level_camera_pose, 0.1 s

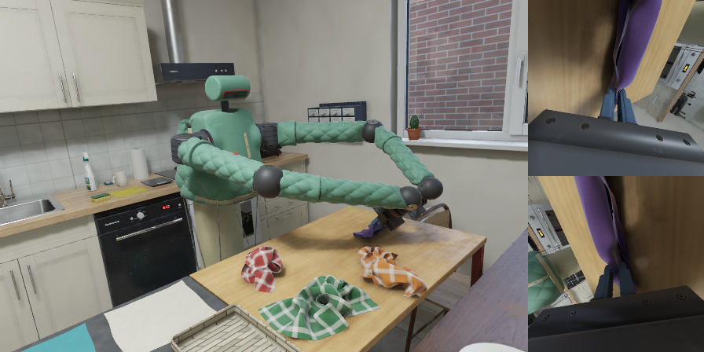R 394 540 1255, -44 72 54, 45 70 -55, 12. L 517 541 1350, -44 72 54, -46 -69 56, 7. Base. Camera 707, -2 23 97, 100 8 0
R599635564456572554545570445012 L629635588456572554454431556007 B500500500

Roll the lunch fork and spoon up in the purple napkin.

R598634564464581546551559437006 L629635588464581545448442563005
